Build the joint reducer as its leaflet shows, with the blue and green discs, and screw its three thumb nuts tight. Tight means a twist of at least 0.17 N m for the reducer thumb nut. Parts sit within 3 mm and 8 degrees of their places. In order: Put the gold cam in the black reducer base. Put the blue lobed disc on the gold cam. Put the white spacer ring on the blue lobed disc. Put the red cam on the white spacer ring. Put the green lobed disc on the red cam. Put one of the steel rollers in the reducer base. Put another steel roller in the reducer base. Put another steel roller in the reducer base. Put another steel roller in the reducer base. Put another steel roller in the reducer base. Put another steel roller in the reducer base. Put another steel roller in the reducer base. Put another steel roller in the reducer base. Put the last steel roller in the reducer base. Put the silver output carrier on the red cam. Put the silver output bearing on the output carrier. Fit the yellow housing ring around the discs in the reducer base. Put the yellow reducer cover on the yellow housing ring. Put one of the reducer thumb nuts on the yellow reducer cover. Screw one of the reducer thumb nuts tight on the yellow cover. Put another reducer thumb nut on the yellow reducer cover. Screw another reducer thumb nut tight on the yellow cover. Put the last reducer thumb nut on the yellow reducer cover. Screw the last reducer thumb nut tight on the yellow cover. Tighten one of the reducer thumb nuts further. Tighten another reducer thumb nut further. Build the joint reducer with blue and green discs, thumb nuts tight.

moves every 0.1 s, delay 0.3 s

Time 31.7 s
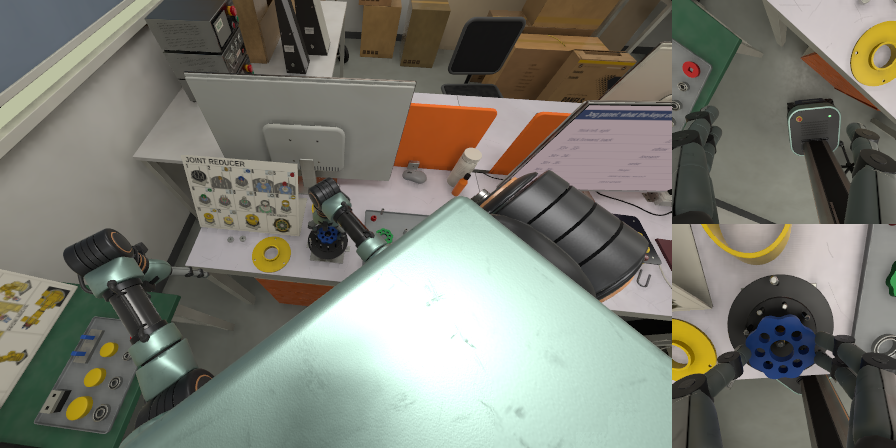C560 R493690349502600501599499489064t500458645i512539646m488539646e540628285 L392661293500600500588500547126t500575645i512426647m488426647e438622231

R501504499
R500504500
R500504500
R500504499
R501504499
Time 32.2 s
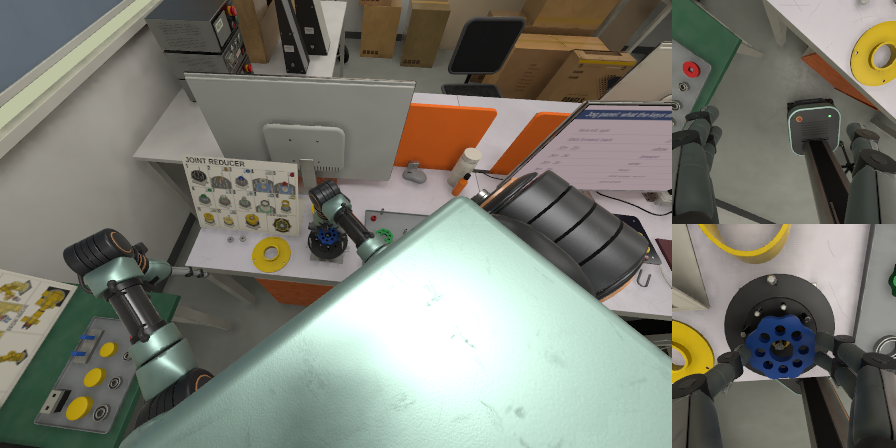C560 R493692349502600500599498489064t500458645i512539646m488539646e540628285 L392660293500600500588500547126t500575645i512426647m488426647e438622231

R501504499
R500504499
R500504499
R500504499
R501504499
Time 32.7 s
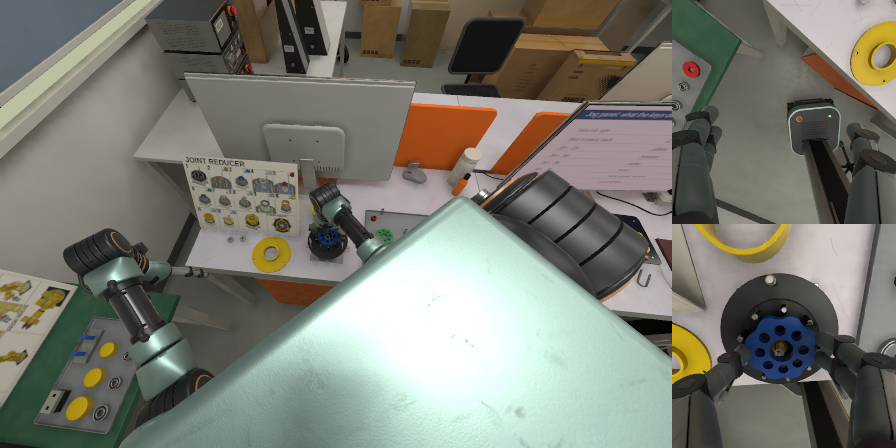C560 R493695349502600501599499489064t500458645i512539646m488539646e539628285 L392660293500600500588500547126t500575645i512426647m488426647e438622231

R500505499
R501505499
R501504499
R500503499
R500503500
